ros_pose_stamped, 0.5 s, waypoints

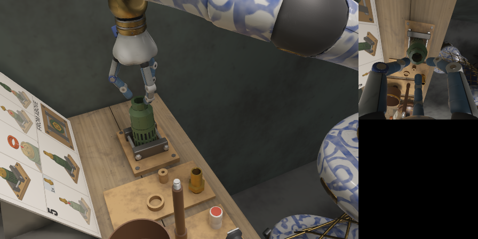R 577 -216 187, 0 -1 -100, -99 17 0, 40, tips 0 -28 146, 24 14 147, -25 14 146. Base. Camera 593 383 580, -13 -77 -63, -98 20 -5
pose: {position: {x: 0.5765, y: -0.2156, z: 0.1870}, orientation: {x: 0.644, y: -0.765, z: 0.003, w: 0.001}}
gripper: {position: 0.0403}
thumb: {thumb_x: 0.0000, thumb_y: -0.0282, thumb_z: 0.1463}
index: {index_x: 0.0241, index_y: 0.0139, index_z: 0.1465}
middle: {middle_x: -0.0246, middle_y: 0.0142, middle_z: 0.1462}
base: {forward: 0.0000, left: 0.0000, turn_left: 0.000}

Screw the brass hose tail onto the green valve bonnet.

pose: {position: {x: 0.5589, y: -0.1817, z: 0.1898}, orientation: {x: 0.942, y: -0.336, z: 0.002, w: 0.000}}
gripper: {position: 0.0251}
thumb: {thumb_x: 0.0000, thumb_y: -0.0255, thumb_z: 0.1459}
index: {index_x: 0.0208, index_y: 0.0114, index_z: 0.1459}
middle: {middle_x: -0.0216, middle_y: 0.0124, middle_z: 0.1458}
base: {forward: 0.0001, left: 0.0000, turn_left: 0.000}
